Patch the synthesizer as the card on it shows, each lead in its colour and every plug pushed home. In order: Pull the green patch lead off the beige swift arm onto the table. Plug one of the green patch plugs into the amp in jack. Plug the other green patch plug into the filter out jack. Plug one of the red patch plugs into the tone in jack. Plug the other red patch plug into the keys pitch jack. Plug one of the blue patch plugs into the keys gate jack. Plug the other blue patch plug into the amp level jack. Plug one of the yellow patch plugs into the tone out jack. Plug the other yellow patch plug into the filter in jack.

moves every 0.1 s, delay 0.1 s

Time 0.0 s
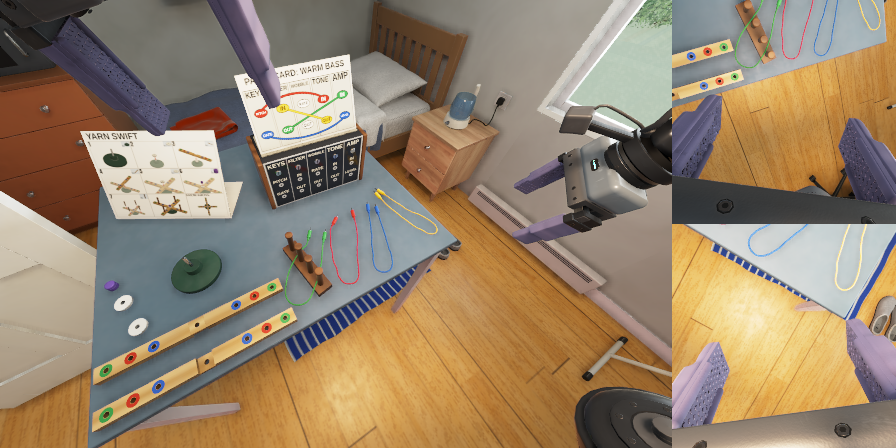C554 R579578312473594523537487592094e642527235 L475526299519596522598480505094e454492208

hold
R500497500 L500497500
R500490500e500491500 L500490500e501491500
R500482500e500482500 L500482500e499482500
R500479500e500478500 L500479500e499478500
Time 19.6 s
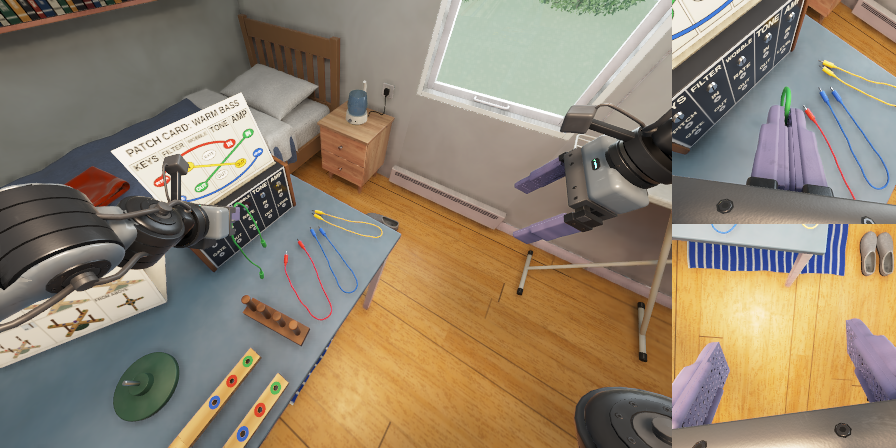C554 R578580310473594523536487592094e641529233 L446600326509571570599500488003e396539217

hold
hold
hold
hold
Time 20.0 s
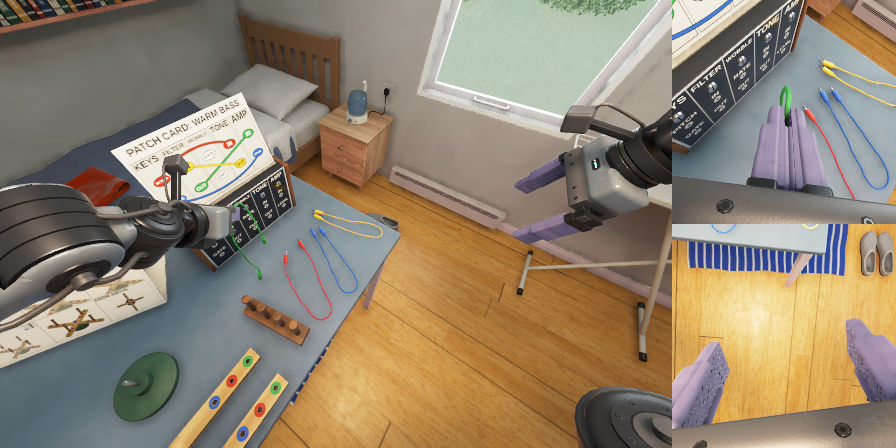C554 R578580310473594523536487592094e641529233 L446600326509571570599500488003e396539217

hold
hold
hold
hold
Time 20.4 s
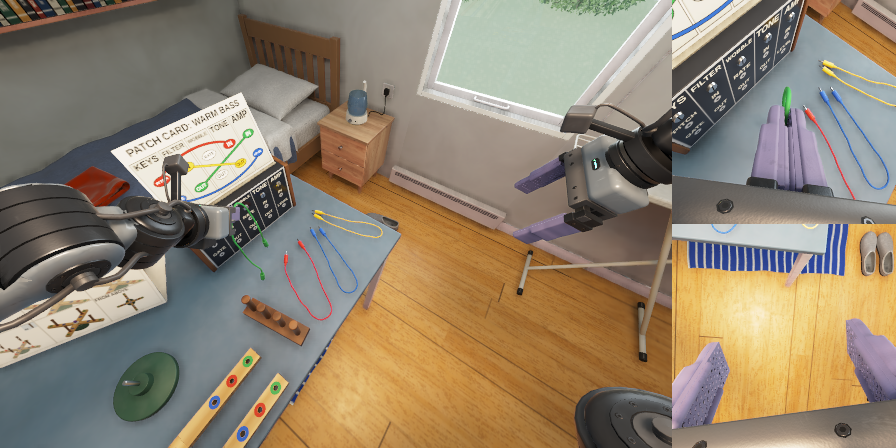C554 R578580310473594523536487592094e641529233 L446600326509571570599500488003e396539217

hold
hold
hold
hold
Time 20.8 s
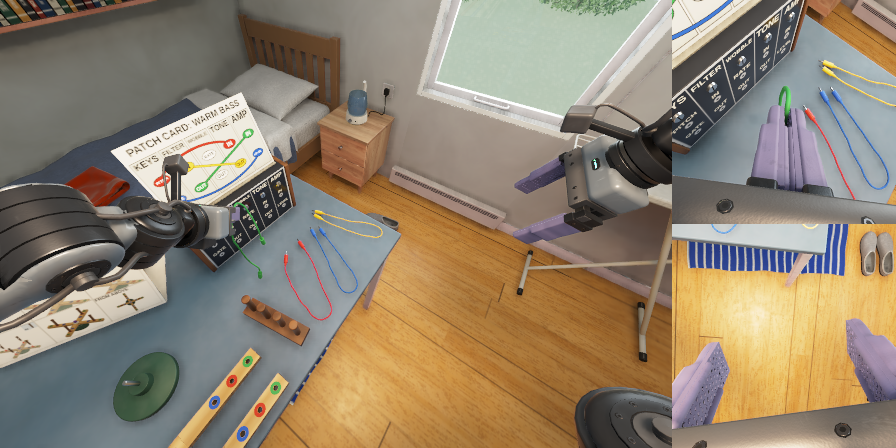C554 R579580310473594523536487592094e641529233 L446600326509571570599500488003e396539217

hold
hold
hold
hold
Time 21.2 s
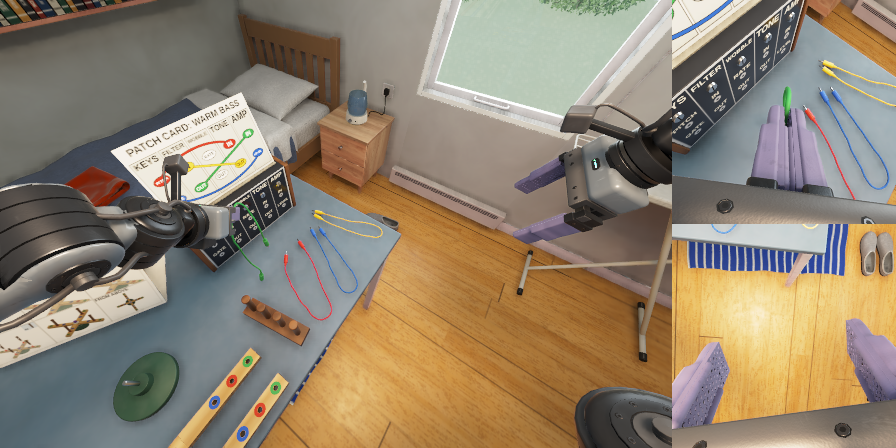C554 R578580310473594523536487592094e641529233 L446600326509571570599500488003e396539217

hold
hold
hold
hold
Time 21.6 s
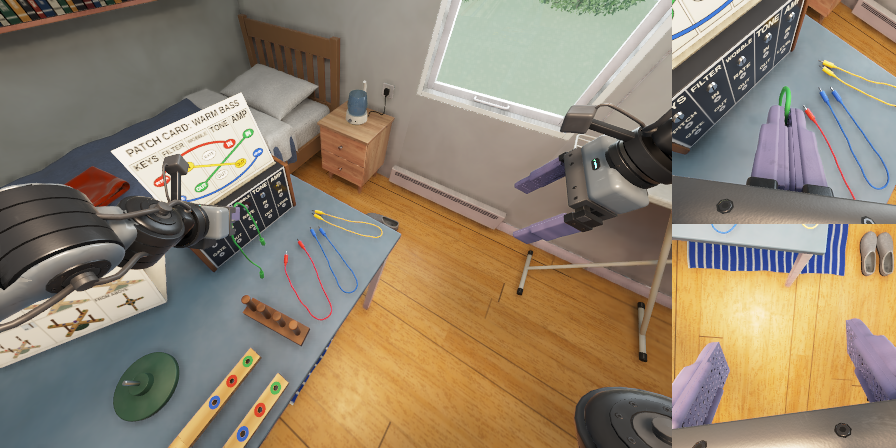C554 R579580310473594523536487592094e641529233 L446600326509571570599500488003e396539217

hold
hold
hold
hold
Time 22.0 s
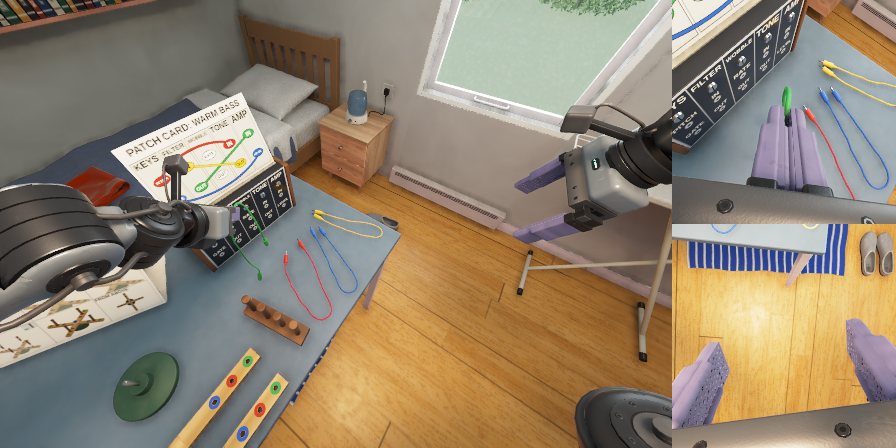C554 R579580310473594523536487592094e641529233 L446600326509571570599500488003e396539217

hold
hold
L499500500
L495500503499501500500
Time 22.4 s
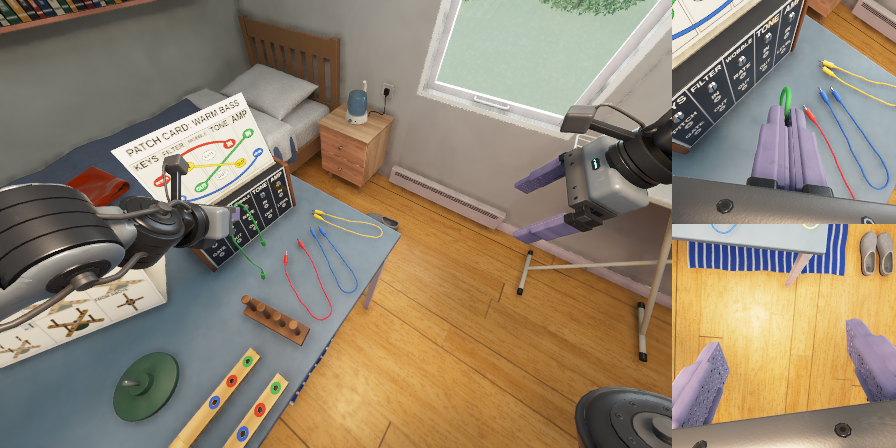C554 R579580310473594523536487592094e641529233 L446600326509571570599500488003e396539217

L491500505497502500500
L487501507495503501500
L485502509495503501500
L486504509494503501500
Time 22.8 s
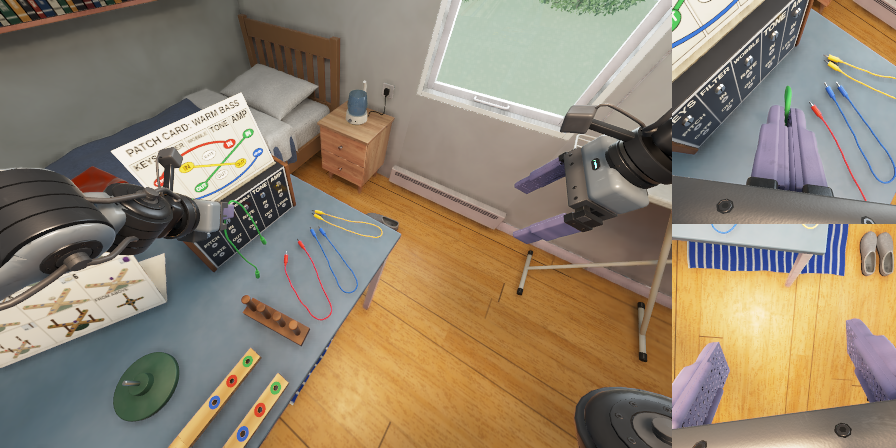C554 R579580310473594523536487592094e641529233 L441600328510574566599500484003e397539218

L488508507493502501500
L497514502494500501500
L506519496496497501500
L513520492497496501500
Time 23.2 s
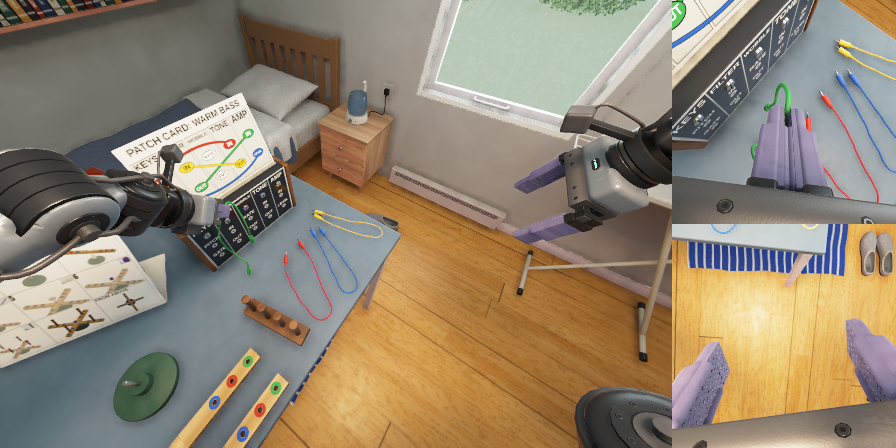C554 R578580310473594523536487592094e641529233 L438605330510580559599500483003e399540222

L518518490498497501500
L524517486499498500500
L530517482500498500500e504500505
L533518481500498500500e507499508
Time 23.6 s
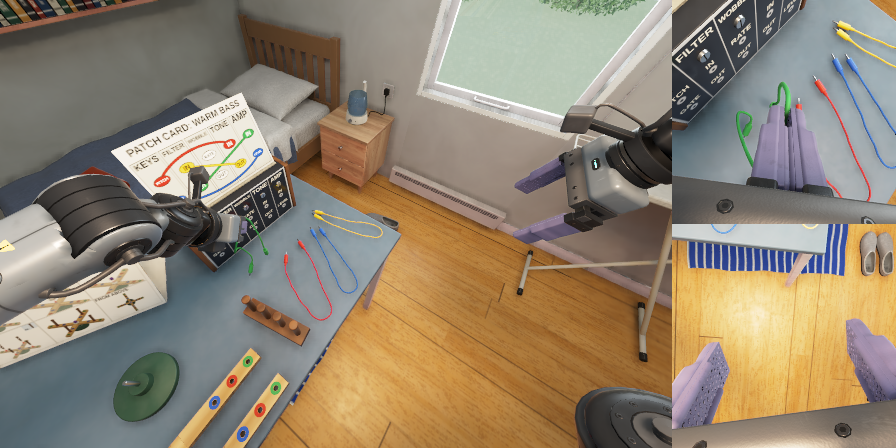C554 R578580310473594523536487592094e641529233 L447613324507582557599500488003e401542225

L534519481499498500500
L533522481499498500500
L532523482499498500500
L531524483499497500500
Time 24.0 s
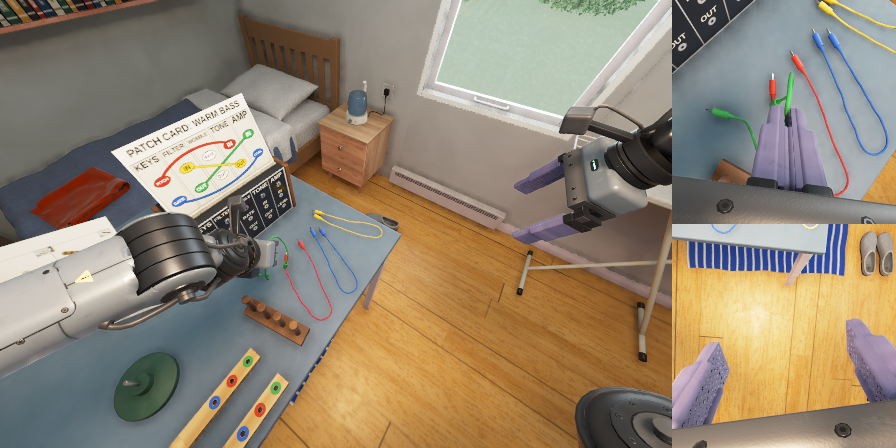C554 R578581310473594523536488592094e641529233 L462623316505582557600500491003e405543229

L530526484499497500500
L529528485499498500500
L528530486498498500500
L526533488498498500500e523513520
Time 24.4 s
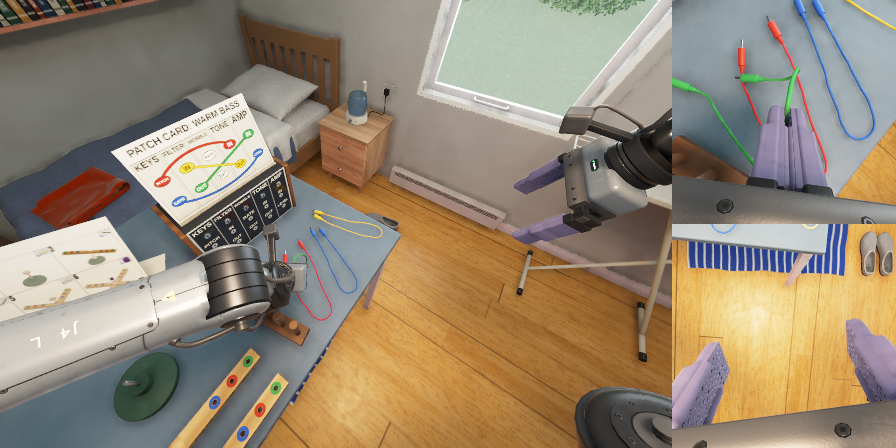C554 R578581310473594523536487592094e641529233 L476635309503583555600500495003e412547238

L525534489498498500500
L523534490497498500500
L520535491497498500500
L517534493497499500500
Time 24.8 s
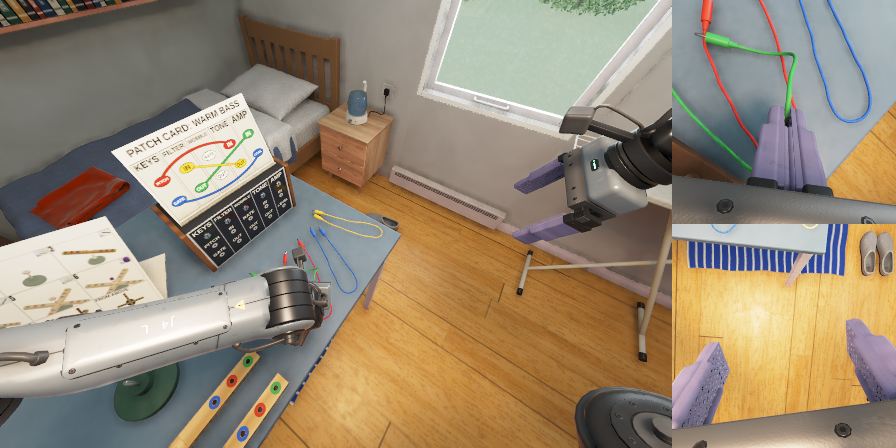C554 R578580310473594523536487592094e641529233 L487650304501585552600500498003e422555246

L514533495497500500500
L512532496498499500500
L510531496498499500500
L508524497498500500500
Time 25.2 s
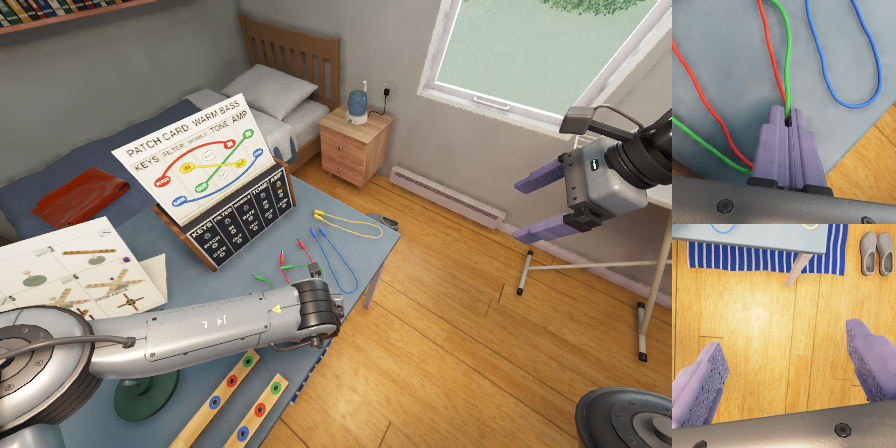C554 R579580310473594523536487592094e641529233 L493665302500587549600500500003e429565251

L505516499498500500500
L502508500
hold
hold
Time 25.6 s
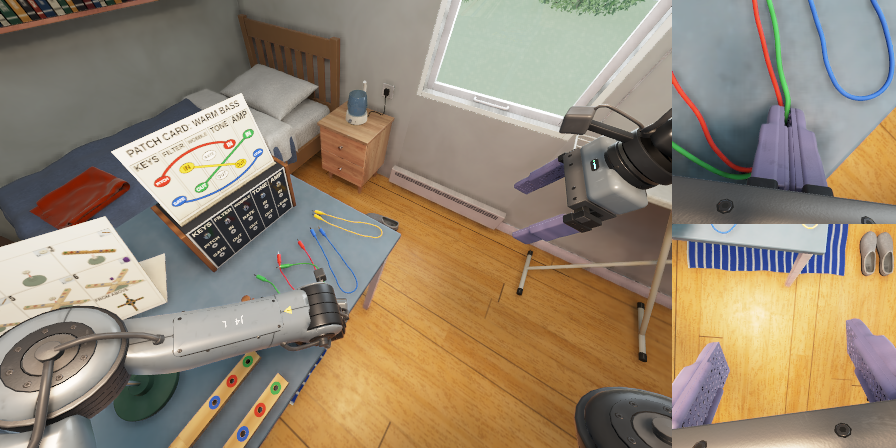C554 R579580310473594523536487592094e641529233 L495671301500588547600500500003e433571253

hold
L500500500500500500525
hold
hold
hold
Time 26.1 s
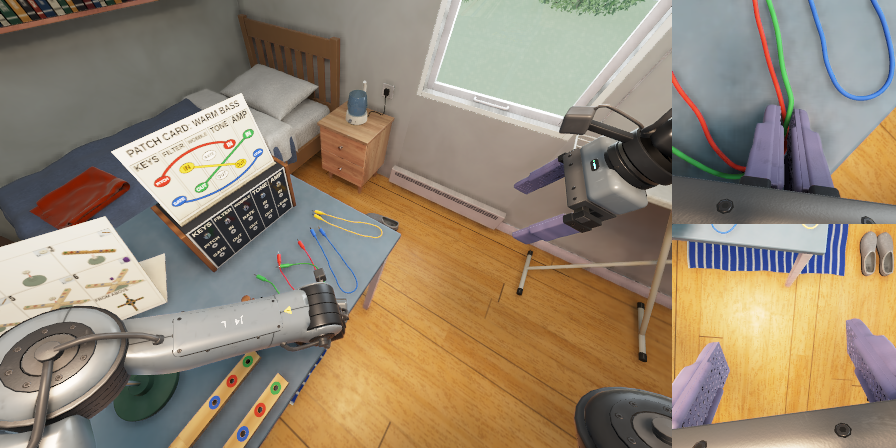C554 R578580310473594523536487592094e641529233 L495671301500588547600500500016e432571253

hold
hold
L500496500e502494501
L500490500
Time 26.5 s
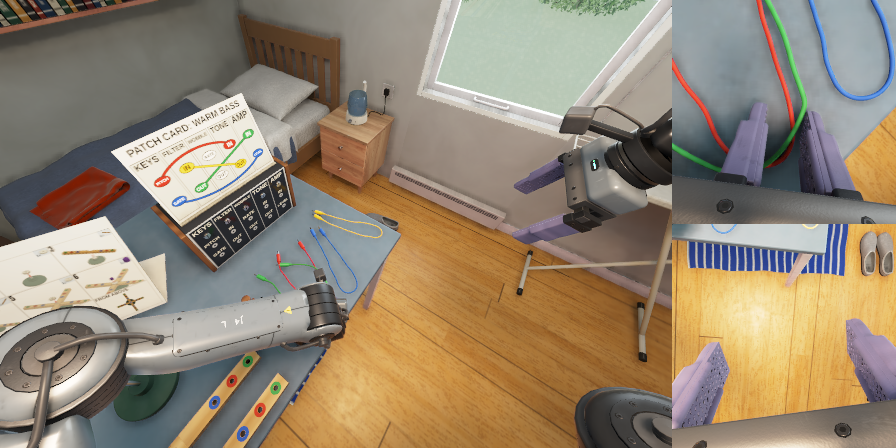C554 R578580310473594523536487592094e641529233 L495671301500588547600500500028e433571253

L499482501
L498473501
L496464503
L494456506
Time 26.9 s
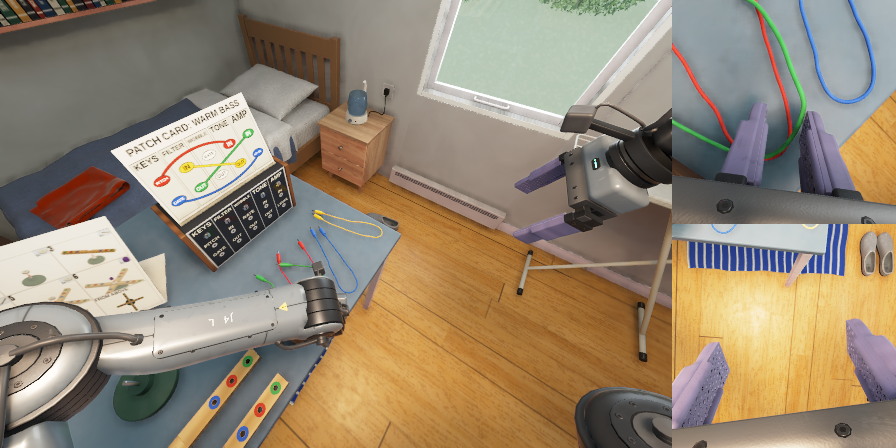C554 R579580310473594523536487592094e641529233 L494661302500588547600500500028e432564252

L490452507
L485451505
L479454501501499500522e482469483
L471460494502497500500
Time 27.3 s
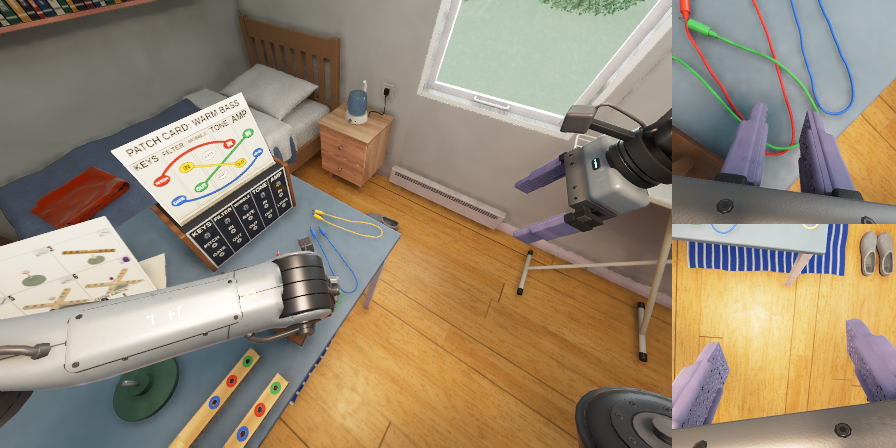C554 R578580310473593523536487592094e641529233 L489639304500588547600500500028e426552248

L464466487502495501500
L460474482502495501500
L458478479502495501500
L456480478502495501500
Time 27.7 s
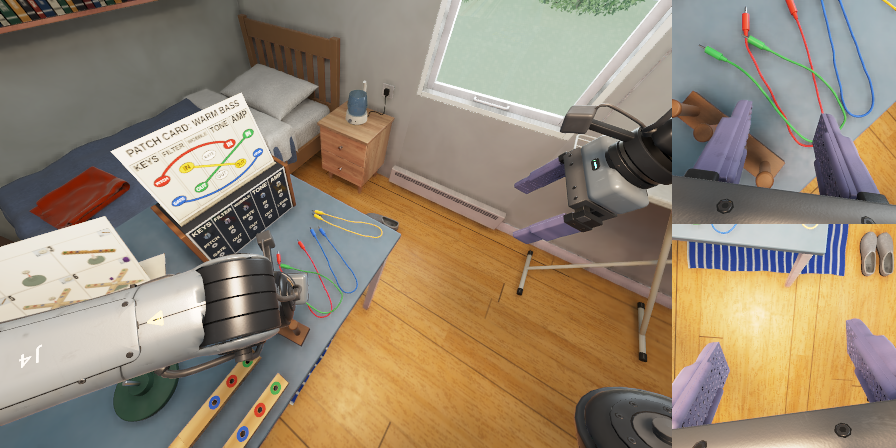C554 R579580310473593523536488592094e641529233 L472625298496586550600500507050e413542236

L457480478503495500500e469489462
L457480478503495500500
L456480478502495501500
L456480478502495501500
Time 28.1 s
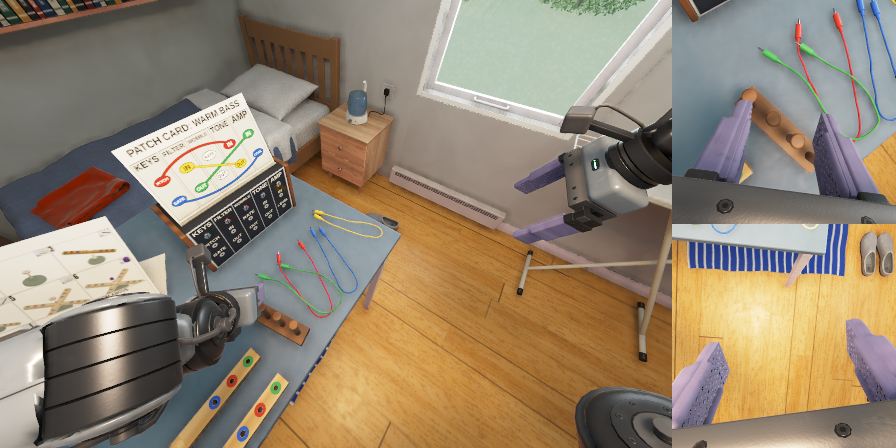C554 R579580310473593523536488592094e641529233 L452616288492584554599500514050e398538219

L457480478502495501500
L456480478502495501500e478501449
L457479478503495501500e481503447
L457479478503495501500e484508448
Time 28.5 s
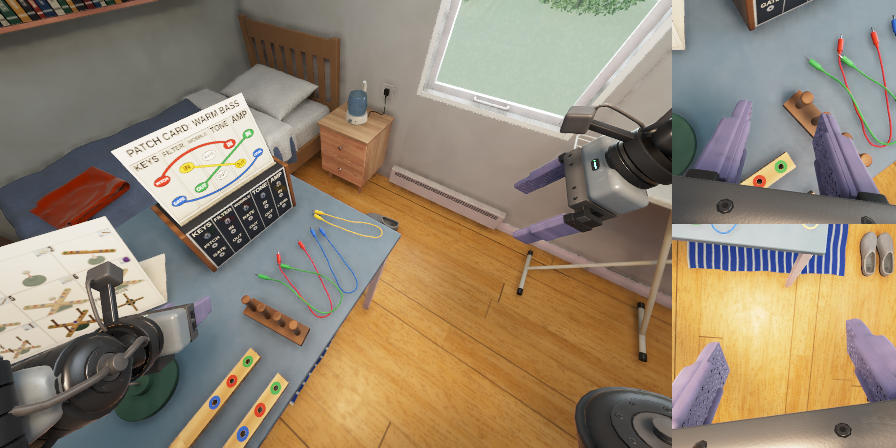C554 R578580310473593523536488592094e641529233 L433607278487582556598501522050e387538197

L457480478502495501500e489507448
L456480478502495500500e494507447
L456480477502494500500e495512449
L457480477503494501500
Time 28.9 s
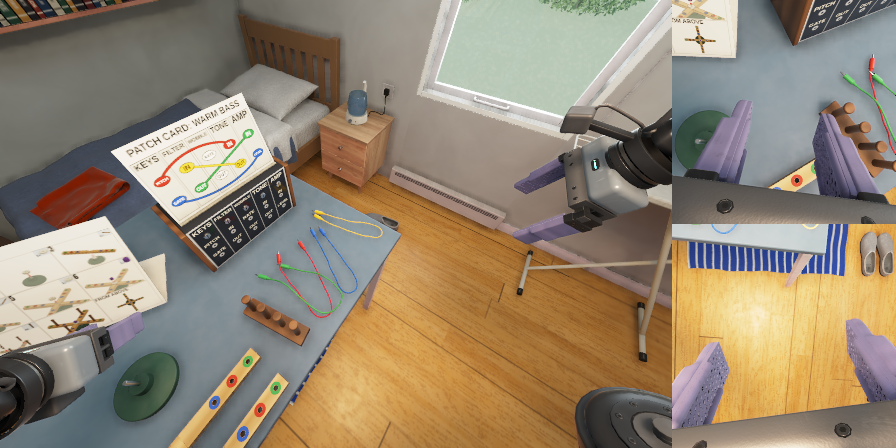C554 R578580310473593523536488592094e641529233 L413598267482580558596500530050e381541173

L458480479503495501500
L461481480502496501500
L468485484501496501500
L479491490501497500500
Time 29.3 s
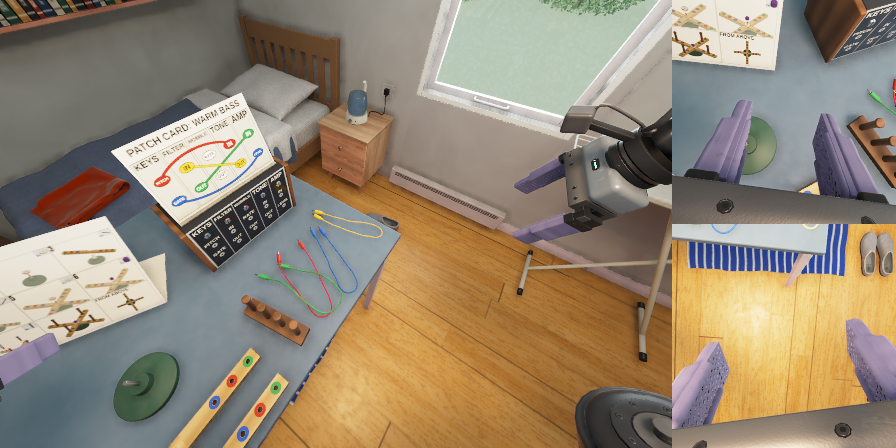C554 R578580310473593523536488592094e641529233 L395589258477577559593500536050e380551155

L489495495
L496498498
hold
hold
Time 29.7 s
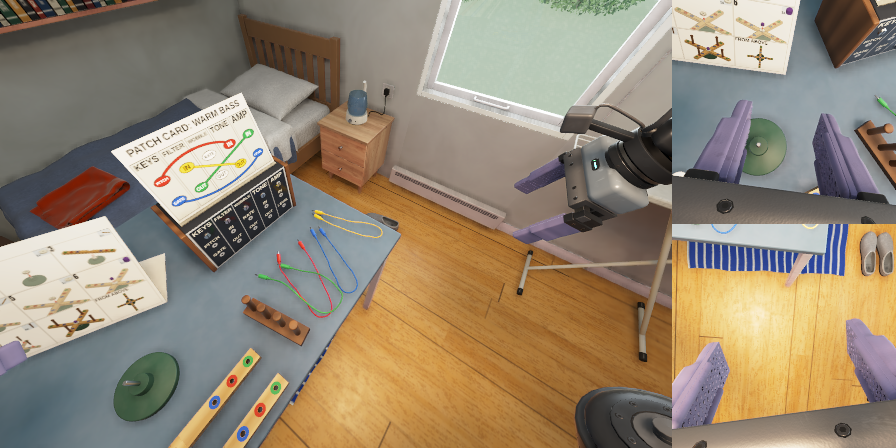C554 R578580310473594523536487592094e641529233 L391587256476577560593500538050e381554151

hold
R500501501
R499503503500501502500
R498506506501503503500
R496509510502504504500e509516510
R494512513502505506500e511523515
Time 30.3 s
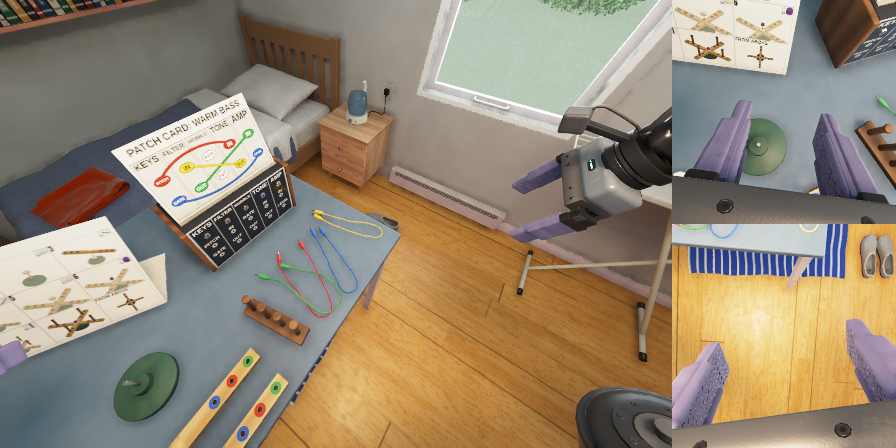C554 R578582312471593524538488592094e642531234 L391587256476577560593500538050e381553151

R490514515501506508500e511526517
R486516517501506509500e510529521
R481517520502507509500e508531526
R476518521502507509500e506533530
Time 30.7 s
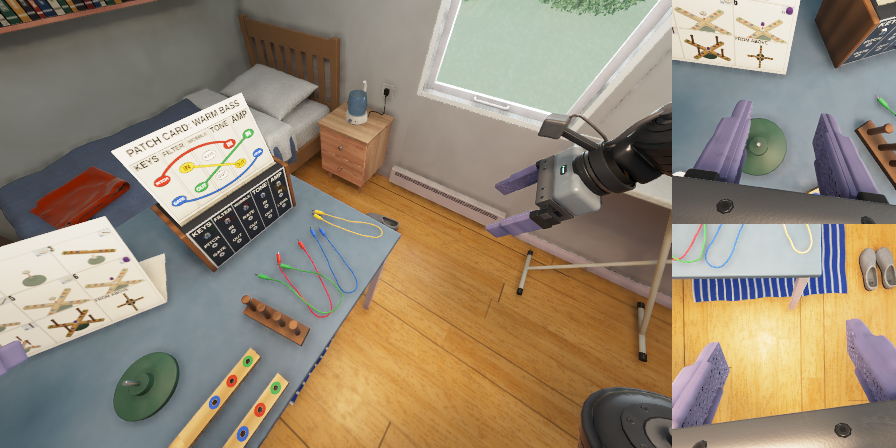C554 R574588319463588529547491588094e647542242 L391587256476577559593500538050e381553151

R470518520502507510500e502535533
R463517520502506510500e498534537
R457514519502506510500e492531541
R452511516502506510500e486528543
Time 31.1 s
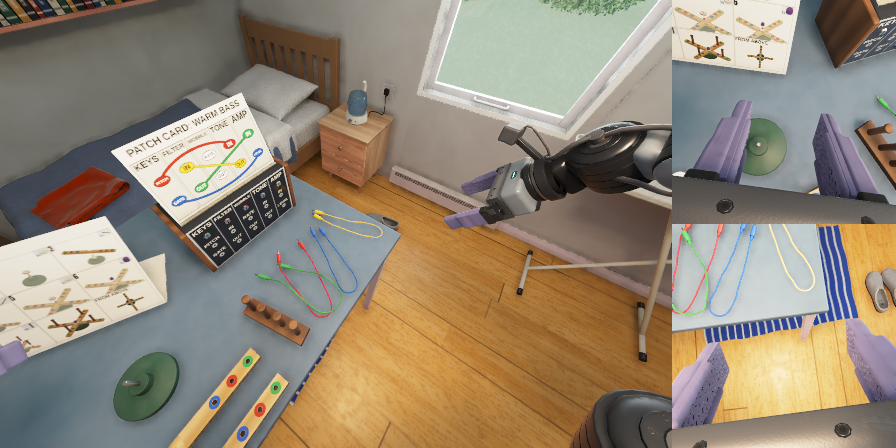C554 R560596328454581535557497582094e648557257 L391587256476577559593500538050e380553151

R448508513502505509500e482524545
R445505510503503508500e477519545
R444501506504503508500e473515542
R445499501504503507500e470508541 Le500500499
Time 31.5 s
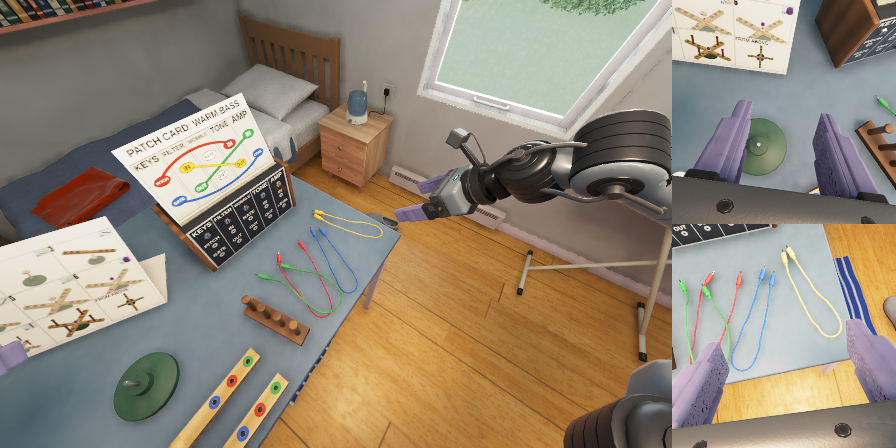C554 R537600334446573541563503578094e640568278 L391587256476577559593500538050e381553151

R447496498504502506500e467501537
R450493496505501506500e467496533
R455493493505501505500e468496529
R461492492506501504500e469492525
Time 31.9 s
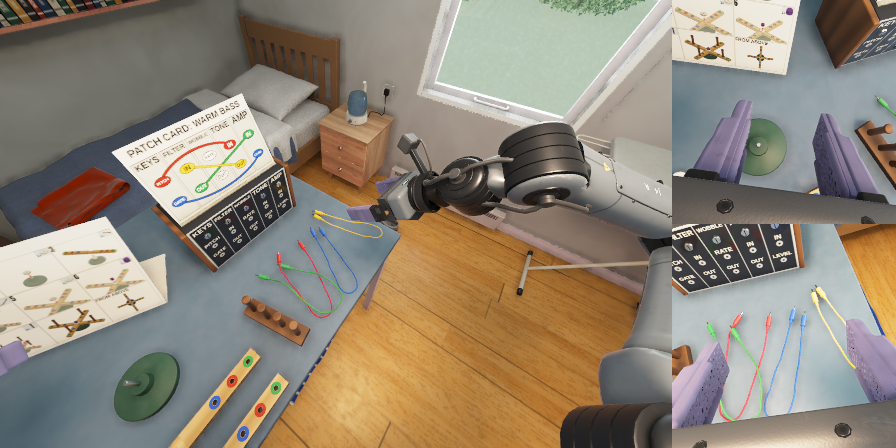C554 R513599334440565548565504576094e626570295 L391587256476577559593500538050e381554151

R465492492506500504500e472489520
R471493492505500503500e475490516
R477494492504500503500e479490512
R482495493503500502500e483491509
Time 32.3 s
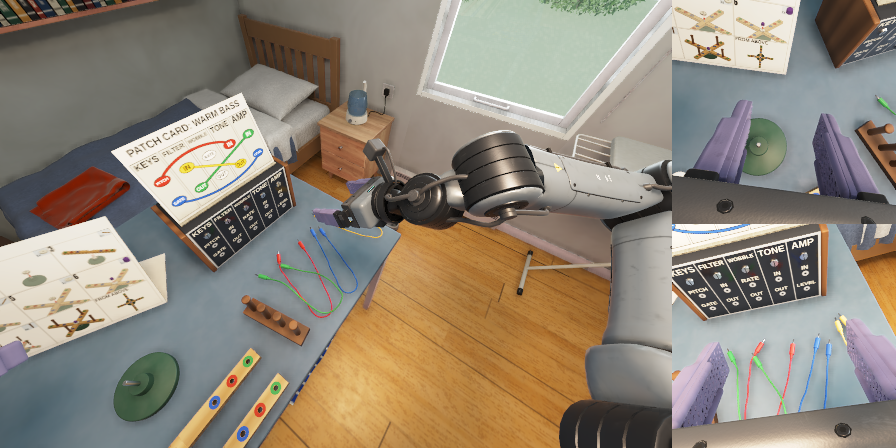C554 R497595330438557554566501575094e613566304 L391587256476577559593500538050e381553151

R488496495502500501500e488494506
R493497498502500501500
R498500499
hold
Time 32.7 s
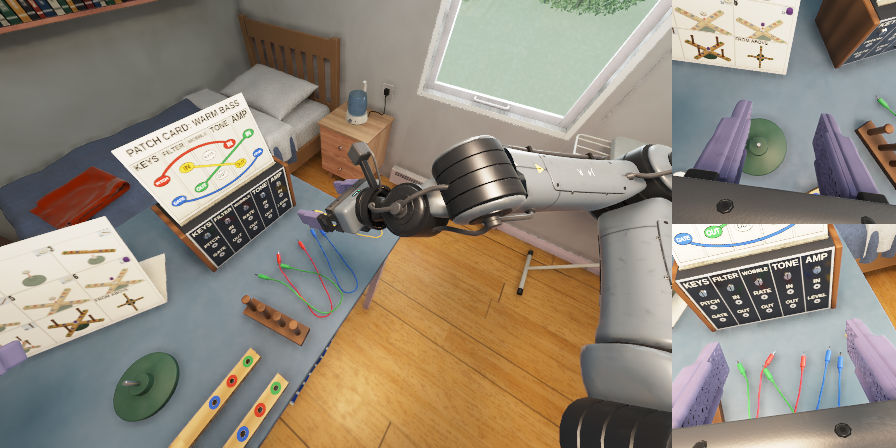C554 R491593328436553556566500575094e607563307 L391587256476577559593500538050e381553151

R500500500
hold
R499500500500500500476
R496503500
R491507501
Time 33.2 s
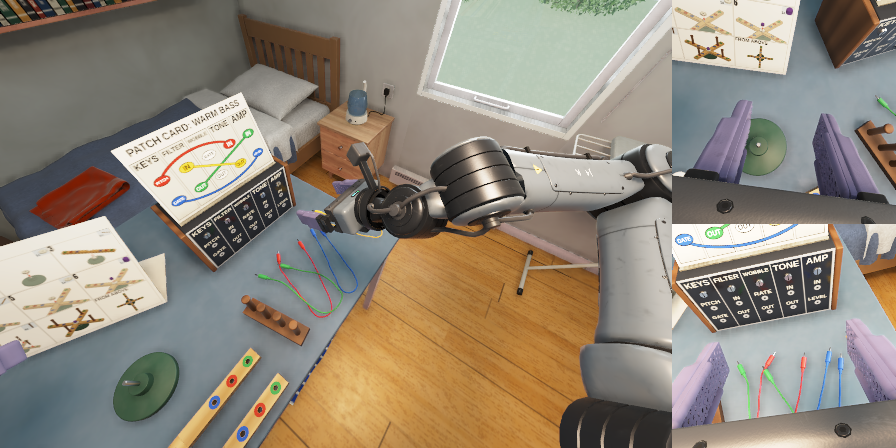C554 R491593328436553556566500575094e607563307 L391587256476577560593500538050e381553151

R482513502
R473518502
R466523502
R463526503
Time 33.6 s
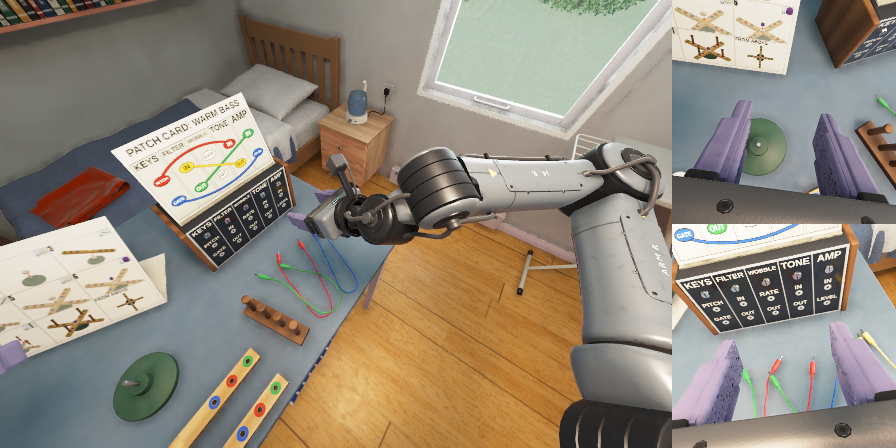C554 R481600329436553556566500575070e599565311 L391587256476577559593500538050e381553151

R462527503
R462527503
R464524502e468511507
R469521502500499500500e474510504
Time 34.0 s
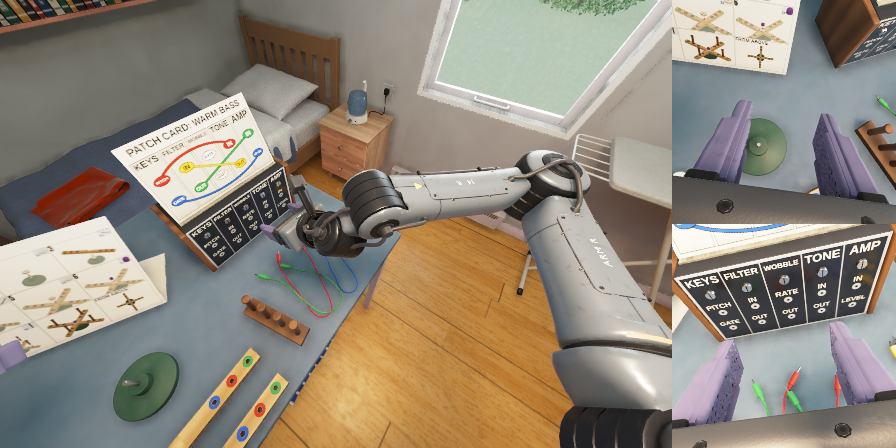C554 R464612330436553556566500575070e583571316 L391587256476577559593500538050e381553151

R478515502e482508501
R487511501
R493503501500500501500
R498501500
